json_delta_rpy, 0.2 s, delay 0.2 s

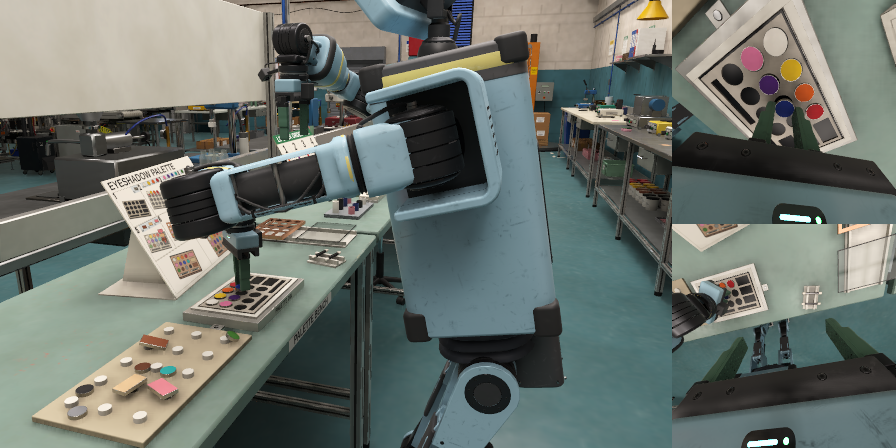R 389 -187 356, 0 0 -100, 0 -100 0, 110. L 433 22 50, 0 0 -100, 71 -70 0, 25. Base. Camera -89 964 467, 30 -92 -26, -95 -31 0

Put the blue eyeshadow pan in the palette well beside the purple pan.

{"left": {"position": {"x": 0.6, "y": 0.7, "z": -3.1}, "grip": 0.20}}
